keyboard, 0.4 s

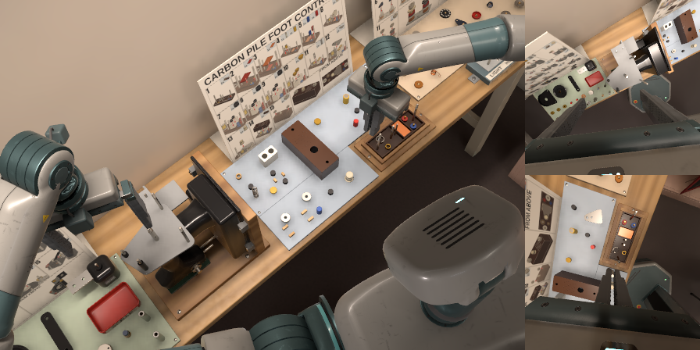R 158 1139 669, -1 100 0, 74 1 -67, 7. L -338 860 321, 0 100 0, 94 0 33, 128. Base. Camera 1260, -8 90 44, 100 9 0

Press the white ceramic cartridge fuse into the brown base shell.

R> d30 f34 w5 e5 x7
